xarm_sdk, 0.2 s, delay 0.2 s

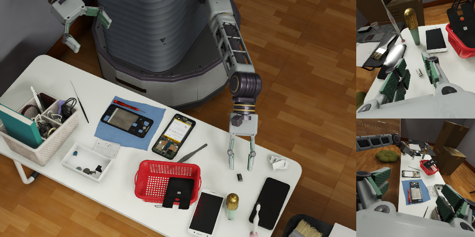R 491 55 263, 21 86 -47, 96 -26 -6, 112. L 571 586 63, 74 32 -58, 40 -92 0, 40. Camera 1414 900 1558, -49 -30 -82, -48 87 -3
right.set_servo_cartesian([491.4, 54.7, 263.3, -173.2, -61.9, 68.6])
right.set_gripper_position(849)
left.set_servo_cartesian([570.9, 585.8, 62.5, 180.0, -54.3, 23.6])
left.set_gripper_position(306)

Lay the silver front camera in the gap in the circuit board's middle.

right.set_servo_cartesian([491.5, 54.5, 263.3, -173.2, -61.9, 68.7])
left.set_servo_cartesian([575.4, 588.5, 52.5, 180.0, -54.2, 23.1])
left.set_gripper_position(215)
